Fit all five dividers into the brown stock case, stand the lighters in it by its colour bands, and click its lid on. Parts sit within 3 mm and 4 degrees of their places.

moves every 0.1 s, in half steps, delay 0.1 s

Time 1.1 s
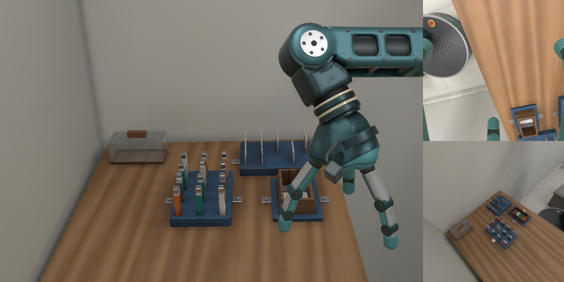C526 R542620426500600500435500576148t500416653i573542653m427542653e596560448

hold
R500504509500506500500t500506500i495497500m505497500
R503510523500514500500t500512500i490494500m510494500
R505520551500530500500t500511500i490494500m510494500
R507532581500550500500t500509500i491495500m509495500
R511540599500564500500t500506500i491495500m509495500
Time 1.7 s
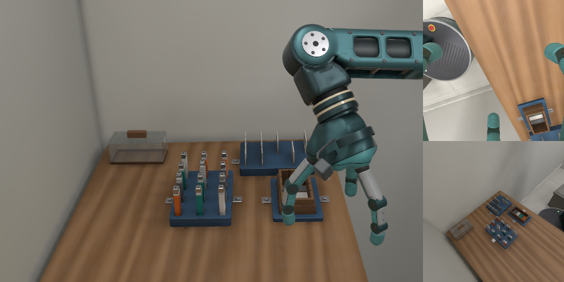C526 R542624433500600500448500586128t500428653i562536653m438536653e598563452

R514540605500570500500t500505500i491495500m509495500
R518538605500572500500t500505500i491495500m509495500
R520538604500574500500t500507500i491495500m509495500
R523536602503574501500t500508500i491495500m509495500
R526534603503576501500t500508500i490494500m510494500
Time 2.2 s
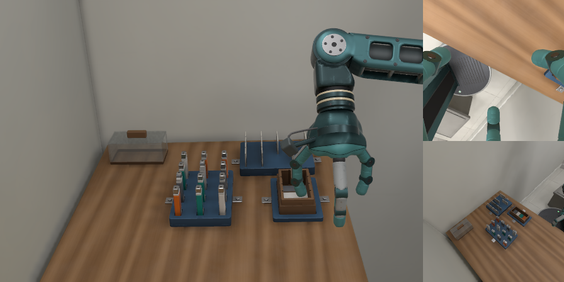C526 R546634461501600499512501599101t500437653i549528653m451528653e611574465

R529532604503578501500t500508500i490494500m510494500
R532530602500578500500t500508500i490494500m510494500
R534528601500578500500t500508500i489494500m511494500
R537528602503576501500t500509500i489494500m511494500
R540528600503574501500t500512500i489494500m511494500
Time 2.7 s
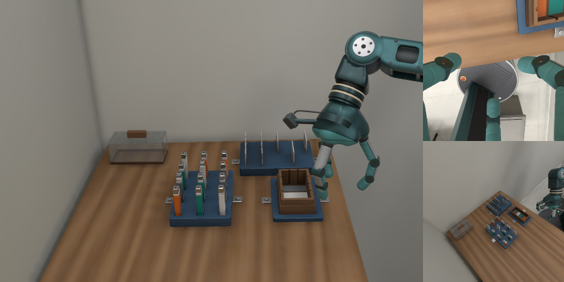C526 R555642488501600499574500567069t500450653i534520653m466520653e626580472

R542526600502574499500t500512500i489493500m511493500
R544524599502572499500t500513500i489493500m511493500
R548526597503570501500t500513499i488493499m512493499
R541522580503558501500t500513499i493496499m507496499
R528514553502538499500t500513500i495497500m505497500
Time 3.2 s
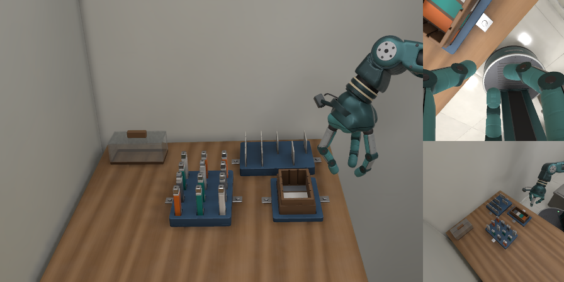C526 R566649515500600499600500507031t500470653i518510653m482510653e635583475

R516506528502520499500t500512500i496498500m504498500
R505502511t500503499i495497498m505497498
Rt500513494i480489489m520489489
Rt500502500i499499500m501499500
Rt500510497i490494495m510494495
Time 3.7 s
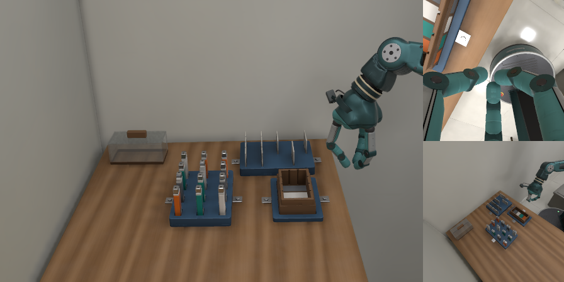C526 R569650520500600500600500493002t500486649i506504649m494504649e636583476

Rt500496503i506504503m493504503 B501500500
Rt500497502 B508500500
Rt500496503 B520500501
B534500501
B545500502
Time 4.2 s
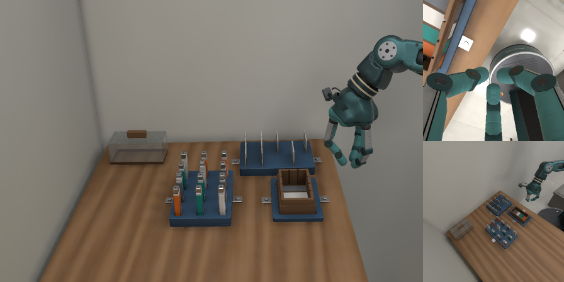C526 R566649523500600501600500494013t500484653i512507652m487507652e634583479

B554500502
B560500503
B564500503
B565500503
B563500503
